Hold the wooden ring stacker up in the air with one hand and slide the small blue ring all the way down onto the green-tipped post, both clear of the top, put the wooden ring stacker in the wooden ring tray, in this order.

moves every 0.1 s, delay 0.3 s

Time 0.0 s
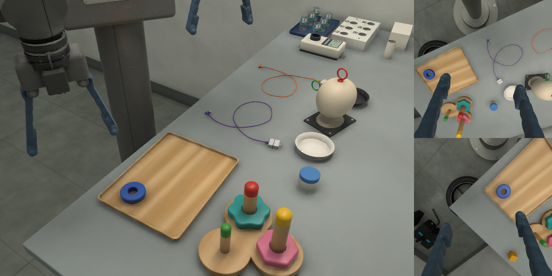C539 R437607380500600500591500541124e358551405 L504584452500600500591500541124e571546494

hold
R501502501500498500500 L501501498500499500500
R502505502500494500460 L501503494501498501460
R505510504500488500460 L503507486502495502460
R507514506500482500465 L505512477503491504460
R509518507500477500500 L507517468504487506500
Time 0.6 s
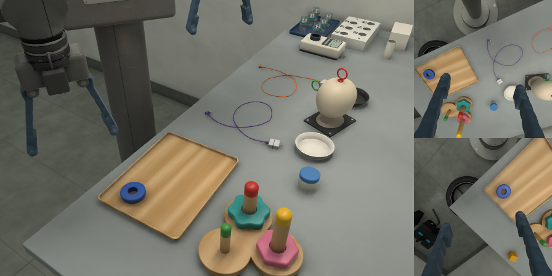C539 R437607380500600500591500541124e358551405 L504584452500600500591500541124e571546494

R510520508500474500500 L509522461505484507500
R511521509500473500500 L511524456505483508460
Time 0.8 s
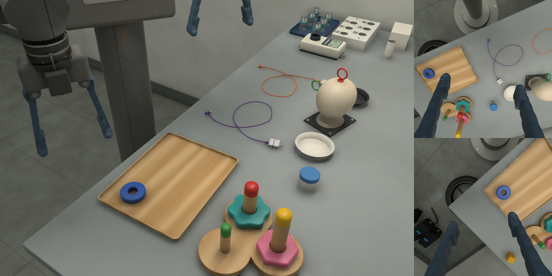C539 R438609381500600500588500547084e359554405 L504585450499600501590501543124e571548493

R511522509500473500500 L511525453505482508470
R510522509500473500500 L511525452504481508500e493525486
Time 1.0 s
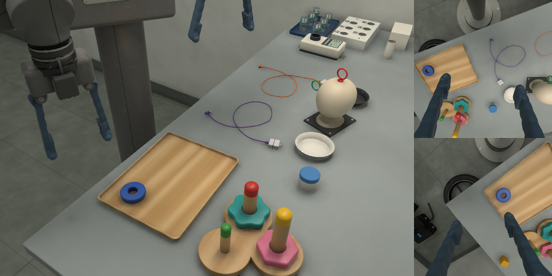C539 R439611381500600500584500555084e359555405 L505587447496600503588502548117e570549493

R510522508500473500500 L511526452503481509500
R510522508500473500500 L511526452503481509500
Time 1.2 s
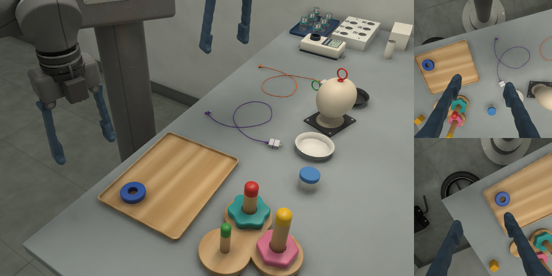C539 R440614383500600500575500566076e360558405 L506591440492600506583504556084e570552491

R511522508500473500500e509526502 L511526452502481509500
R511522509500473500500 L511526452502481509500
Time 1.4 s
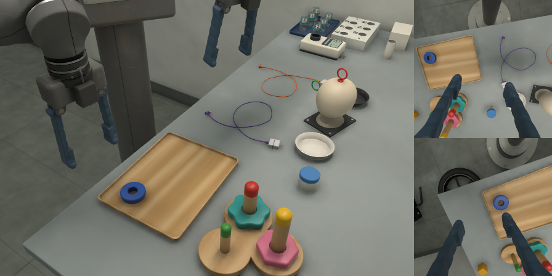C539 R442618384500600500562500578076e362563405 L508595431486599508575506565075e568557487

R510522509500473500500 L510526452501481509500
R511522509500473500500 L511526452501480509500
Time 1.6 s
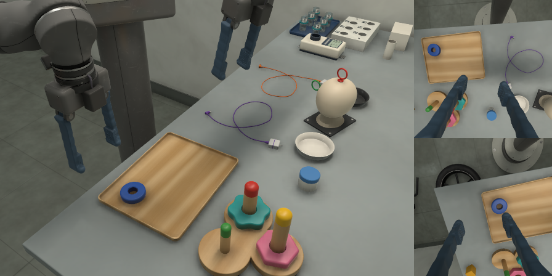C539 R443621385500600500553500585076e363565405 L510598426481598508570508571062e567559486

R510523509500473500500 L510526452501480510500
R510523508500474499500 L510527452500480510500
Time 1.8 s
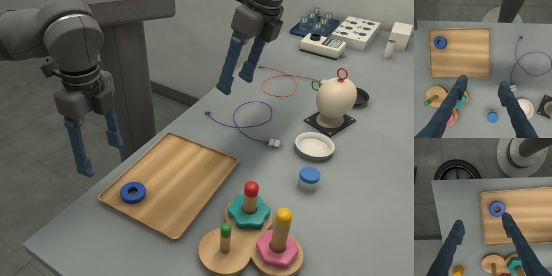C539 R445624386500600500540500591076e364569405 L511602418476597508562509578062e565562484

R510523508500474499500 L511528452500480510500e483526484
R510523509500473500500 L511529452499481509500
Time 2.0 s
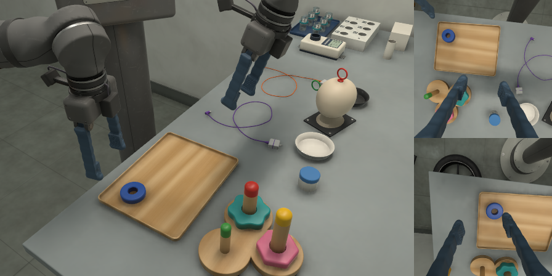C539 R447627388500600500527500596076e366572405 L513606411470595506554511584062e564565482

R511524509500473500500 L510530452499481509500
R511525509500473500500e510527507 L510530454498481508500
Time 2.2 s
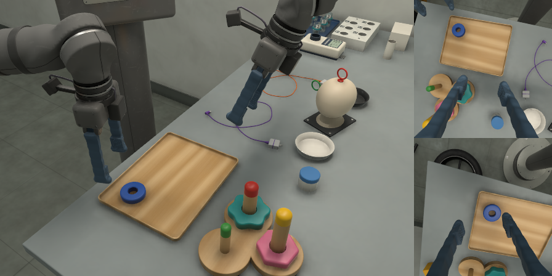C539 R448631389500600500513500599076e367576406 L514610404465593504544513589062e561568479

R511526509500473500500e510528509 L509528458498483508500
R509524508500476500500 L507524466498486506500
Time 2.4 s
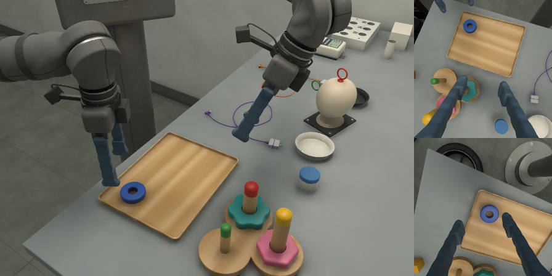C539 R450634390500600500499500600076e369579407 L516615397459591500534515593062e558572477

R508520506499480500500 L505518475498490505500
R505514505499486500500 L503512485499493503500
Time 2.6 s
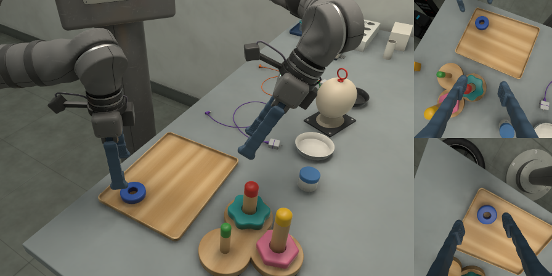C539 R452638392500600501484499599076e370583407 L518619389455589496524516596062e555575474

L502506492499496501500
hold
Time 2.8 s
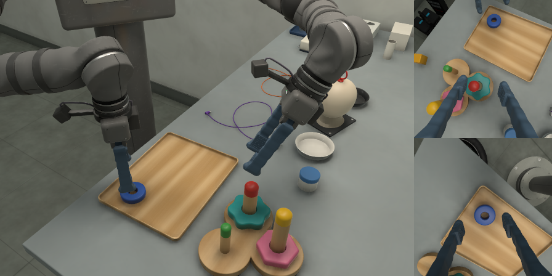C539 R453643393500600501468499595076e373588409 L519624383452587491514517598062e551579471

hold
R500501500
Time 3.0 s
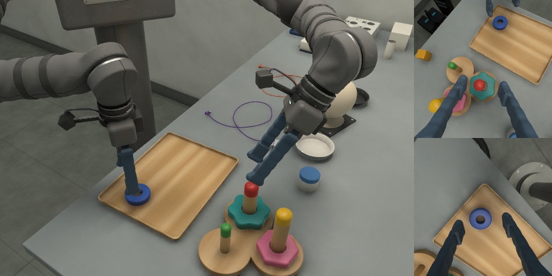C539 R454645394499600500462500593076e373590410 L520626381451586489511518598062e551579471

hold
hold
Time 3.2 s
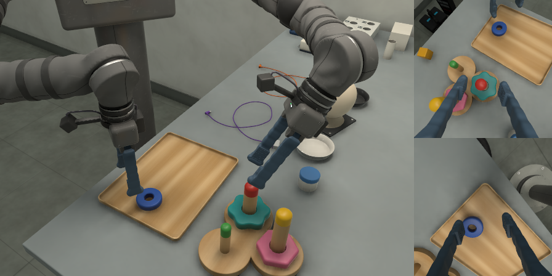C539 R454645394499600500459500591076e373590410 L520626380451586489509518598062e550580470

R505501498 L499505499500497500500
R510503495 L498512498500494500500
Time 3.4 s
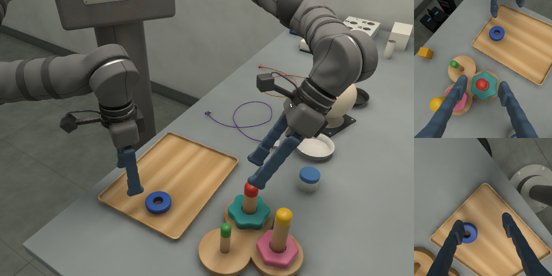C539 R454645394500600500459500591076e373590410 L520626380451586488509519598062e550580470

R521506491 L496525497500488500500
R530509486 L494536496500483500500
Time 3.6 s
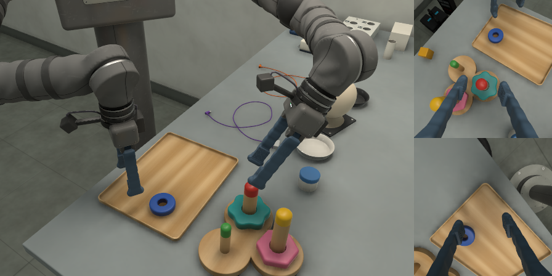C539 R454646394500600500459500591076e373590410 L520626380451586488509519598062e550580471

R539511482 L493542495500480500500
R542514480 L493543495499481500500
